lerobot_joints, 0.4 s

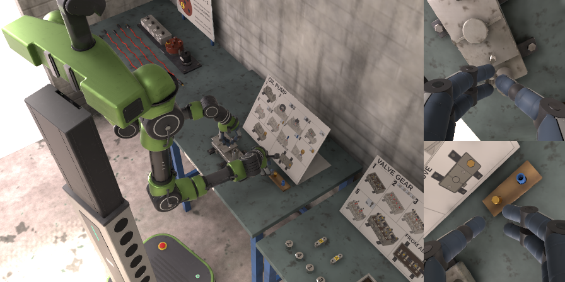R joints 21 -13 101 52 -50 92, 507 -304 958, 45 -9 -89, -72 -63 -30, 19, tips 0 -19 146, 12 17 147, -12 17 147. L joints -34 11 83 10 -55 165, 506 -87 962, 1 0 -100, 68 -73 0, 0, tips 0 10 145, 12 -8 146, -12 -8 146. Torso joints 817. Base. Camera -474 -1051 2517, 45 49 -75, 68 -73 -8
{"right_j1.pos": 21.4, "right_j2.pos": -12.7, "right_j3.pos": 101.0, "right_j4.pos": 52.4, "right_j5.pos": -50.2, "right_j6.pos": 91.5, "right_grip.pos": 15, "right_thumb_x.pos": 0.0, "right_thumb_y.pos": -18.6, "right_thumb_z.pos": 145.6, "right_index_x.pos": 11.5, "right_index_y.pos": 17.3, "right_index_z.pos": 146.6, "right_middle_x.pos": -11.5, "right_middle_y.pos": 17.3, "right_middle_z.pos": 146.9, "left_j1.pos": -34.3, "left_j2.pos": 11.1, "left_j3.pos": 83.0, "left_j4.pos": 9.6, "left_j5.pos": -54.9, "left_j6.pos": 164.6, "left_grip.pos": 0, "left_thumb_x.pos": 0.0, "left_thumb_y.pos": 9.8, "left_thumb_z.pos": 144.8, "left_index_x.pos": 11.5, "left_index_y.pos": -8.1, "left_index_z.pos": 146.3, "left_middle_x.pos": -11.5, "left_middle_y.pos": -7.6, "left_middle_z.pos": 146.4, "t1.pos": 816.8, "forward.pos": 0.0, "left.pos": 0.0, "turn_left.pos": 0.0}

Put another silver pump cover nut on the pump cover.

{"right_j1.pos": 21.3, "right_j2.pos": -12.7, "right_j3.pos": 101.0, "right_j4.pos": 52.4, "right_j5.pos": -50.2, "right_j6.pos": 91.6, "right_grip.pos": 15, "right_thumb_x.pos": 0.0, "right_thumb_y.pos": -19.1, "right_thumb_z.pos": 145.6, "right_index_x.pos": 11.5, "right_index_y.pos": 18.0, "right_index_z.pos": 146.5, "right_middle_x.pos": -11.5, "right_middle_y.pos": 17.4, "right_middle_z.pos": 146.8, "left_j1.pos": -32.9, "left_j2.pos": 11.8, "left_j3.pos": 79.2, "left_j4.pos": 11.0, "left_j5.pos": -52.2, "left_j6.pos": 162.2, "left_grip.pos": 0, "left_thumb_x.pos": 0.0, "left_thumb_y.pos": 2.4, "left_thumb_z.pos": 141.7, "left_index_x.pos": 11.5, "left_index_y.pos": -0.5, "left_index_z.pos": 143.4, "left_middle_x.pos": -11.5, "left_middle_y.pos": -0.6, "left_middle_z.pos": 143.5, "t1.pos": 816.8, "forward.pos": -0.1, "left.pos": 0.0, "turn_left.pos": 0.0}
